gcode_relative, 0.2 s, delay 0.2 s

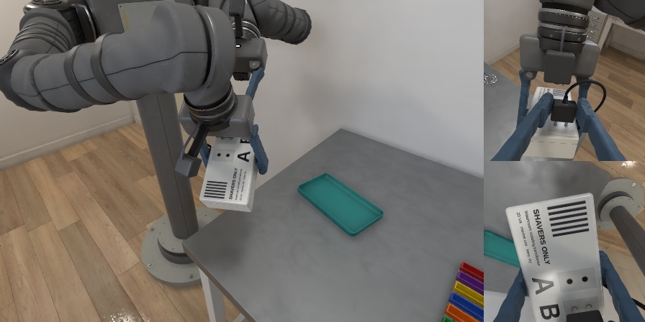R 636 -136 226, -21 39 -90, -82 -57 -6, 89. L 619 -146 308, 43 -68 -59, -86 -51 -4, 34. Camera 934 -385 511, -60 54 -59, 68 74 -2

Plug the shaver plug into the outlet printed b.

T1 G91 G1 X0.0 Y0.0 Z0.0 A0.0 B0.0 C0.0 S79.1
T2 G91 G1 X-0.6 Y0.7 Z-1.7 A0.0 B0.0 C0.0 S24.5
